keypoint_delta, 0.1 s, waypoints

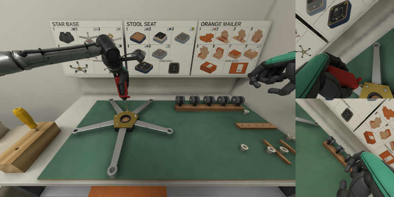R 359 148 271, 0 100 0, -21 0 98, 11, tips 17 29 107, 18 65 107, 6 44 74, -10 40 66, -22 39 60. L -118 232 450, -5 100 -1, -2 -1 -100, 36, tips 11 -20 124, 21 -71 125, 4 -72 125, -12 -71 121, -28 -69 109. Base. Head 0 20. Camera 433, 0 54 84, 100 0 0

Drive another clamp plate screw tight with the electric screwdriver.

R501500499500501495497501503t500499500i500500500m500500500l501501500 L501494499498501516499500486t500457482i499523492m500511496r500510497l500500500 B500501500 E502500
